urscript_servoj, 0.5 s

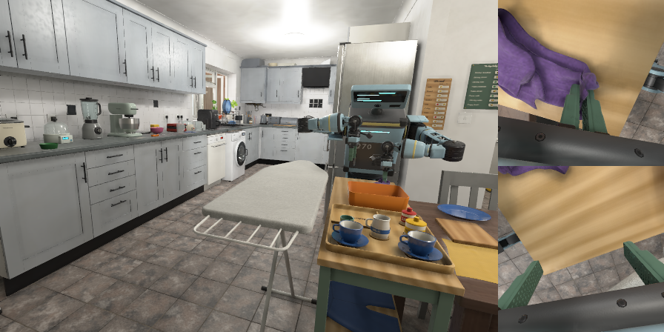R joints 123 36 -84 116 96 -96 -1, 437 -129 960, 1 1 -100, 99 -16 1, 110. L joints 105 26 -95 131 63 -93 14, 351 66 815, 18 -1 -98, -98 3 -18, 6. Torso joints 377. Base. Camera 2060 -177 1207, -92 -34 -20, -35 94 3
servoj([2.1457, 0.6352, -1.4585, 2.0245, 1.6782, -1.6768, -0.0099]) # right
rq_move(0) # right
servoj([1.8259, 0.4521, -1.6558, 2.2929, 1.0972, -1.6178, 0.2444]) # left
rq_move(241) # left
set_torso([0.377])
set_base([0.000, 0.000, 0.0000])

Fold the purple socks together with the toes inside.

servoj([1.8852, 0.4634, -1.5057, 2.0908, 1.4918, -1.6397, 0.0203]) # left
rq_move(244) # left
set_base([0.000, 0.000, -0.0001])
